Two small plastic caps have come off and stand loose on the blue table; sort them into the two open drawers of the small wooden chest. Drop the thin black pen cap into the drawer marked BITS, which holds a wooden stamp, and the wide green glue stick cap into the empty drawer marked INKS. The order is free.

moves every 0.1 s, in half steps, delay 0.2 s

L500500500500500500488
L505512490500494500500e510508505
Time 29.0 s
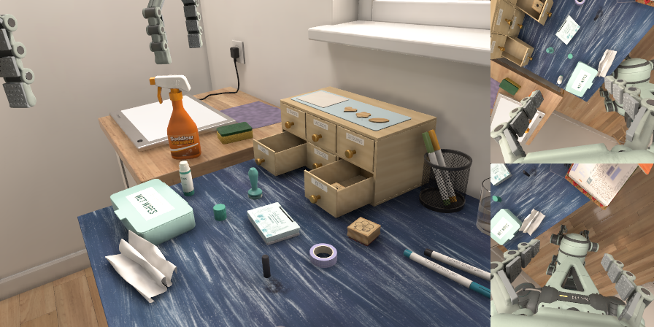C527 R438525325500600500472500404116e386480260 L469531419500600500472500404116e389489441

L516530475500488500470e523516508
L527550460500480500500e528508498
L532564447500474500462e538508495
L535568441500470500500e548514496
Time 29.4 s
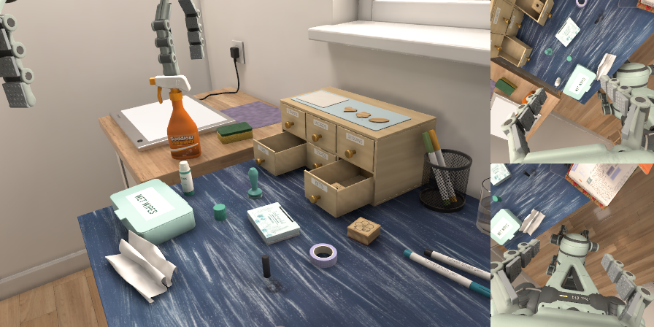C527 R438525325500600500472500404116e386480260 L471535415500600500478500402098e392491442

L537572441500470500471e554520495
L535572441498470498500e551518490
L535570439498470498479e553518486
L535570439498470498500e554516479
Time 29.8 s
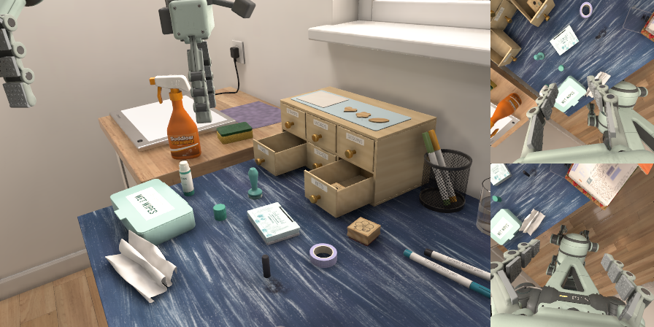C527 R438525325500600500472500404116e386480260 L479551402499600501500501400056e402493440

L537572441498470498500e558520477
L537572441498470498500e560528479
L537570441498470498500e562530475
L537572441500468498500e562534473
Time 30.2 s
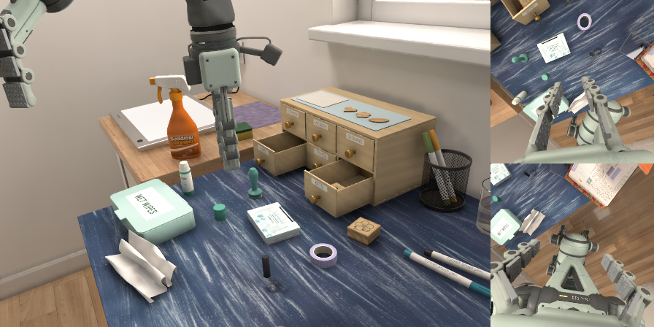C527 R438525325500600500472500404116e386480260 L487566389499600501523501403040e414496435

L535574443500468498500e557532467
L528572453498476498500e548536476
L519562468498488498500e537532485
L513546483
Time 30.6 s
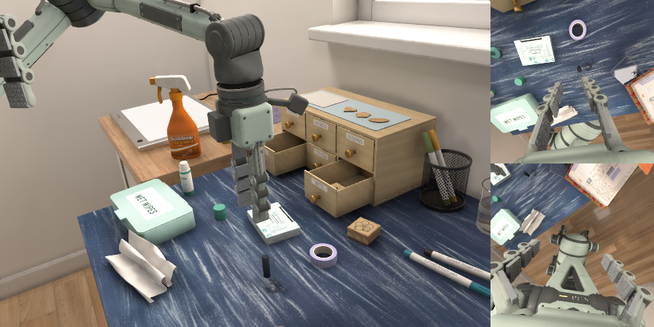C527 R438525325500600500472500404116e386480260 L495583376499600501545501411040e428503428

L505526492498498498500
L502510498
hold
hold
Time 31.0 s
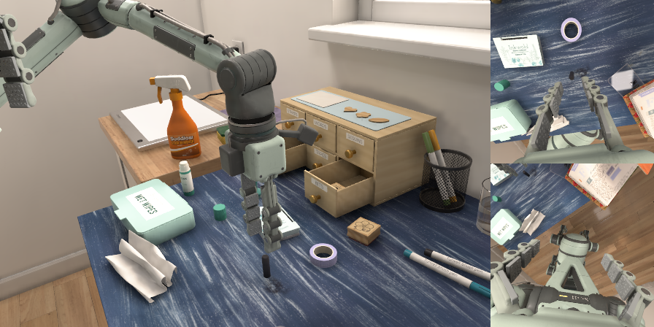C527 R438525325500600500472500404116e386480260 L497591373500600500549500413040e434508425

L500504500
L500524500
L500544500
L500546500500502500500
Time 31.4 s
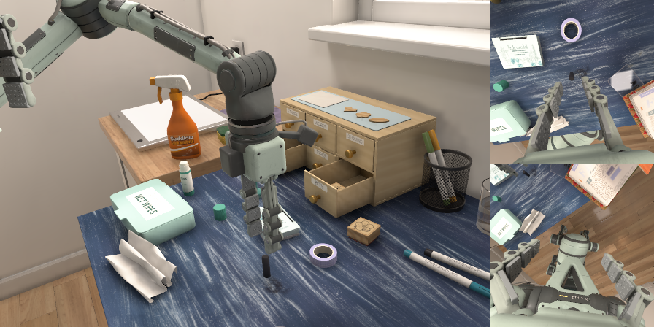C527 R438525325500600500472500404116e386480260 L497592373500600500549500413040e434508426

L500536502500502500486
L500524500
L498516500
hold
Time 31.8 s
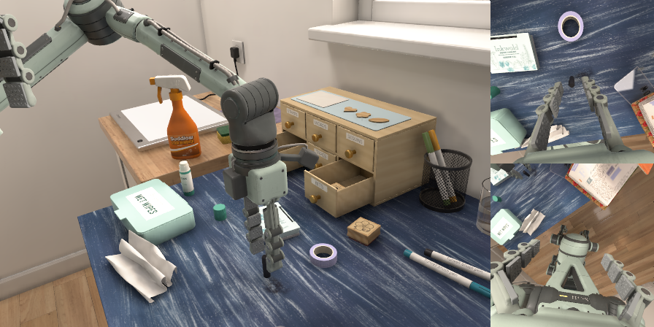C527 R438525325500600500472500404116e386480260 L497601373500600500548500412040e436511425

hold
hold
L500500500500500500483
hold
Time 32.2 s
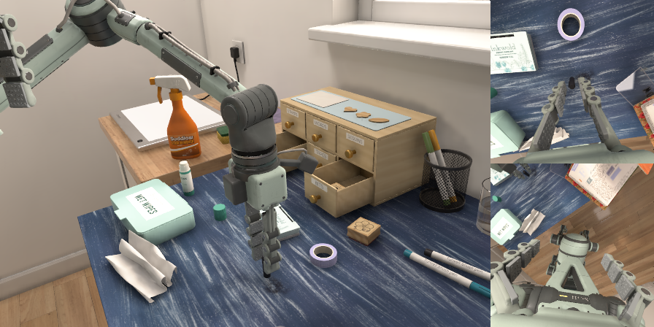C527 R438525325500600500472500404116e386480260 L497602373500600500548500412026e436512425

hold
hold
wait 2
L502474502
L507446507502500500500
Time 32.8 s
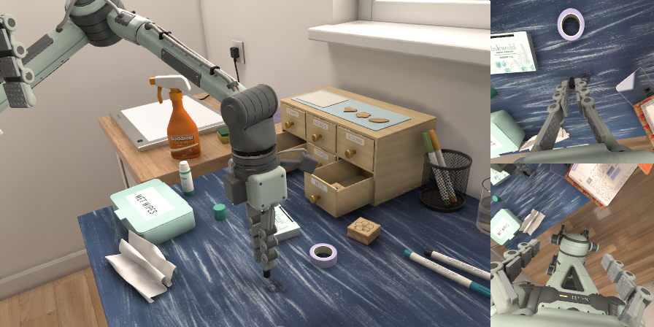C527 R438525325500600500472500404116e386480260 L497603373500600500548500412012e436512425

L518430525505500492500
L532432545511500483500
L544448565512500481500
L555466576512500479500
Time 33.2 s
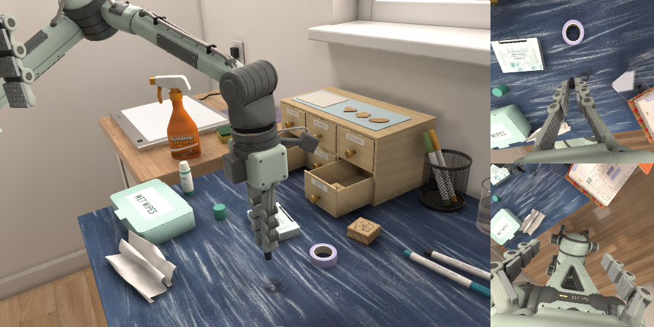C527 R438525325500600500472500404116e386480260 L499593375503600502548500412012e433508426

L557478582512498479500
L557480582512498479500
L557480582512500479500
L557480584512500477500
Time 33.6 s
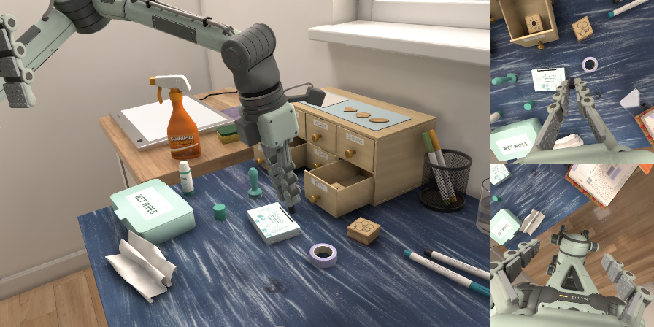C527 R438525325500600500472500404116e386480260 L510584391518598510548500412012e429506430

L557480582512500477500
L557484580512500479500
L550494566509500485500
L540508551505500492500
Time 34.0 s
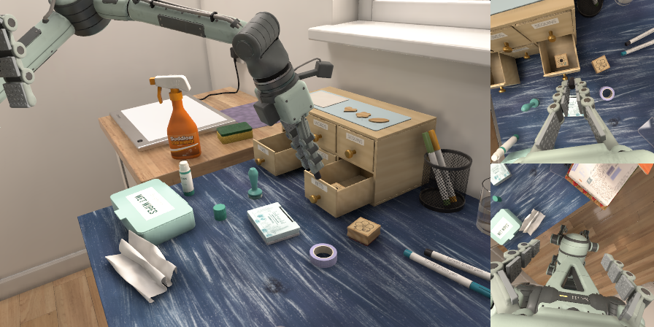C527 R438525325500600500472500404116e386480260 L522579410534592519548500413012e426508435

L527512530
L511510511
L504504502
L500502500
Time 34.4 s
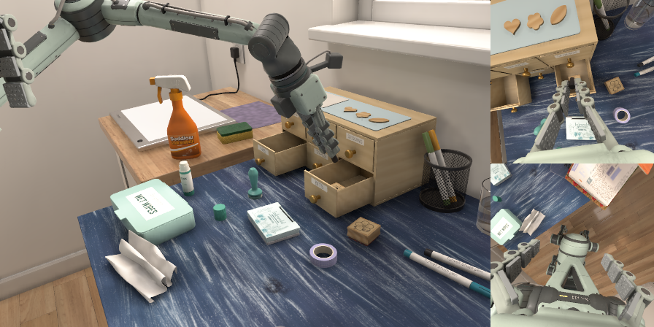C527 R438525325500600500472500404116e386480260 L531580421540589523549500413012e428511436

hold
hold
L512524503
L523548506500498498500
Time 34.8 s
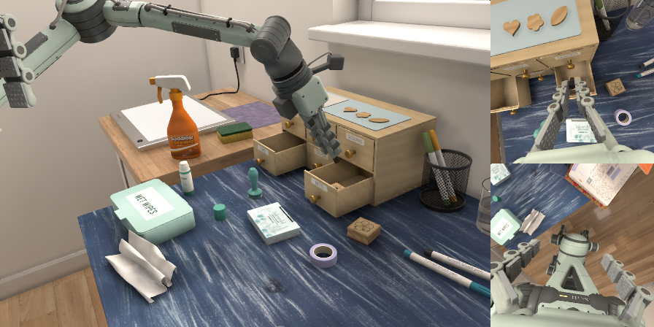C527 R438525325500600500472500404116e386480260 L532580422541588523548500413012e428511436

L529560510
L527556512
L521546512
L517534509
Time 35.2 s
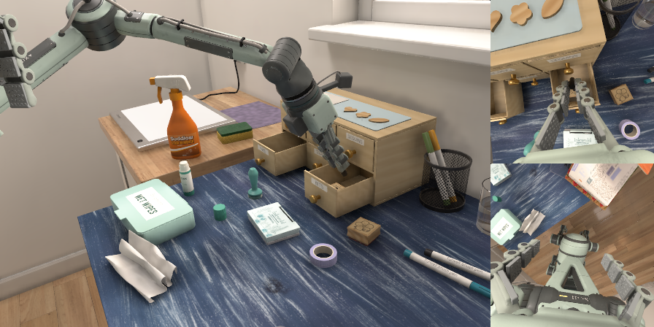C527 R438525325500600500472500404116e386480260 L537591423541588523549500413012e432514434

L512522505
L508514503500500500510
L504508502
hold
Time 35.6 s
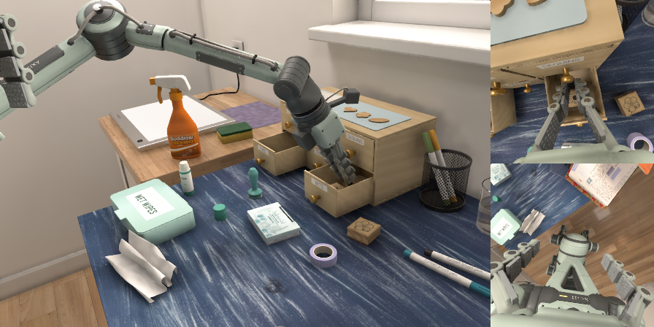C527 R438525325500600500472500404116e386480260 L540598425541588523549500413012e436519432

hold
hold
hold
hold
